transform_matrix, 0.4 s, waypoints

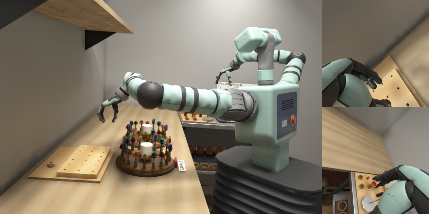R 456 -363 310, 0 0 -100, 100 0 0, 81, tips 13 -10 103, 18 89 104, 3 90 105. L 540 436 159, 0 1 -100, -63 -78 -1, 29, tips 13 -18 105, 20 -60 106, 5 -60 105. Base. Camera -383 1085 454, 67 -71 -20, -72 -69 7
right matrix: 0.001 1.000 -0.001 0.456 1.000 -0.001 0.002 -0.363 0.002 -0.001 -1.000 0.310; gripper: 0.081; thumb: 0.013 -0.010 0.103; index: 0.018 0.089 0.104; middle: 0.003 0.090 0.105
left matrix: 0.780 -0.626 0.003 0.540 -0.626 -0.780 0.005 0.436 -0.001 -0.006 -1.000 0.159; gripper: 0.029; thumb: 0.013 -0.018 0.105; index: 0.020 -0.060 0.106; middle: 0.005 -0.060 0.105
base: 0.000 0.000 0.000

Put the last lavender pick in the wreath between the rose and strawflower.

done
